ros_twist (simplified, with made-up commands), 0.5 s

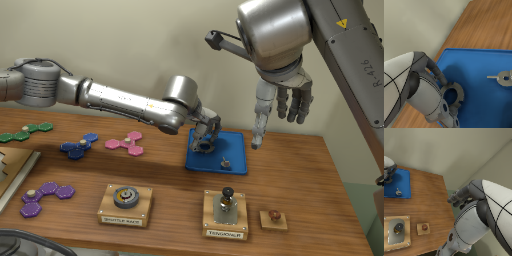R 591 -235 302, 0 0 -100, 100 0 0, 104, tips 9 -10 133, 25 112 135, 7 113 135, -11 113 131. L 794 37 16, 0 0 -100, -100 2 0, 29, tips 14 -19 125, 17 -81 124, 7 -48 73, -11 -44 65. Camera 69 -454 639, 67 50 -54, 64 -77 7

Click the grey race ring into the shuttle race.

right_twist: {linear: {x: 0.000, y: 0.000, z: 0.000}, angular: {x: 0.00, y: 0.00, z: 0.00}}
right_gripper: {position: 0.104}
right_thumb: {thumb_x: 0.000, thumb_y: 0.000, thumb_z: 0.000}
right_index: {index_x: 0.000, index_y: 0.000, index_z: 0.000}
right_middle: {middle_x: 0.000, middle_y: 0.000, middle_z: 0.000}
right_ring: {ring_x: 0.000, ring_y: 0.000, ring_z: 0.000}
left_twist: {linear: {x: -0.003, y: -0.001, z: 0.044}, angular: {x: -0.01, y: -0.01, z: -0.04}}
left_gripper: {position: 0.014}
left_thumb: {thumb_x: 0.000, thumb_y: -0.010, thumb_z: -0.004}
left_index: {index_x: 0.001, index_y: 0.008, index_z: -0.004}
left_middle: {middle_x: 0.000, middle_y: 0.000, middle_z: -0.004}
left_ring: {ring_x: 0.000, ring_y: -0.002, ring_z: -0.004}
